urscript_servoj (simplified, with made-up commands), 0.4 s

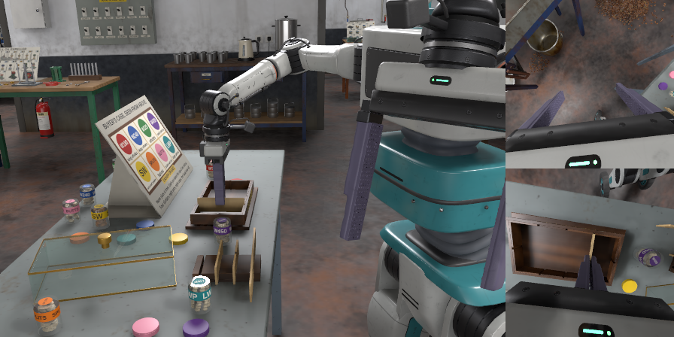R joints 91 80 -109 107 -95 73 -131, 385 -425 53, 0 0 -100, 35 94 0, 3. L joints 114 85 -81 122 -87 110 -115, 366 424 322, 26 15 -95, 50 -87 0, 128. Torso joints 404. Base. Camera 615 782 539, -24 -92 -31, -96 27 -3
right: servoj([1.5799, 1.3923, -1.8941, 1.8720, -1.6668, 1.2721, -2.2877])
right: rq_move(249)
left: servoj([1.9952, 1.4913, -1.4164, 2.1338, -1.5132, 1.9195, -2.0132])
left: rq_move(0)
set_torso([0.404])
set_base([0.000, 0.000, 0.0000])

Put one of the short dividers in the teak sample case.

right: servoj([1.5720, 1.3851, -1.9127, 1.8621, -1.6725, 1.2445, -2.2873])
right: rq_move(223)
left: servoj([1.9940, 1.4900, -1.4174, 2.1339, -1.5141, 1.9189, -2.0118])
set_base([0.000, 0.000, -0.0004])
